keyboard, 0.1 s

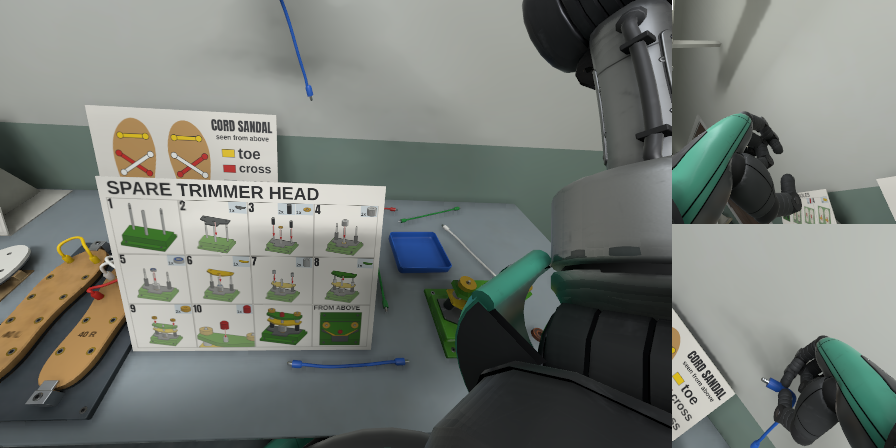R -112 -18 466, 2 97 26, -39 -23 89, 0, tips 15 38 107, 19 53 109, 6 45 62, -10 44 55, -22 42 51. L -415 -127 165, -38 66 65, 33 76 -57, 15, tips 17 -25 107, 17 -68 108, 7 -43 75, -10 -40 66, -21 -39 60. Base. Head -30 38. Camera 458, 4 69 72, 100 -6 0

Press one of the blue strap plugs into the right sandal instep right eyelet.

R> a3 r7 s1 l1
